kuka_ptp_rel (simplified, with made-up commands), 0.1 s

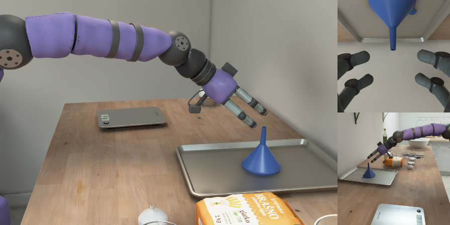R joints -24 47 43 65 -56 33 -56, 615 563 147, 54 55 -64, -71 70 0, 60, tips 18 -38 139, 18 38 138, -18 38 138, -18 -38 138. Torso joints 456. Camera 962 -245 441, -56 76 -32, 80 59 0

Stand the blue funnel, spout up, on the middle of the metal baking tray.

PTP_REL {A1 0.95, A2 -1.80, A3 0.57, A4 1.65, A5 0.72, A6 0.19, A7 0.05}
GRIP(60.5)
